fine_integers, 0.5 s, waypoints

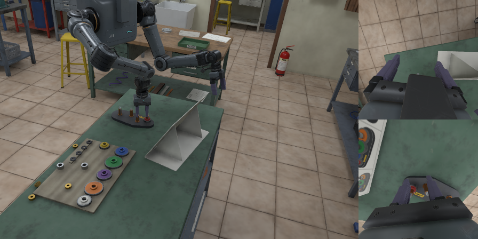R 350 -97 117, 0 0 -100, -65 -76 0, 43. L 609 310 226, 34 0 -94, 0 -100 0, 94. Base. Camera 1354 -1165 1031, -48 69 -54, 79 61 8
35008,-9685,11693,-29440,10902,-28,4326,60852,31034,22609,-30930,-33,-5436,9400,0,0,0

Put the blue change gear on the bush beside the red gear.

41377,-29200,11447,-29455,10909,13,4326,60869,31047,22627,-30925,-37,-5429,9400,15,16,3
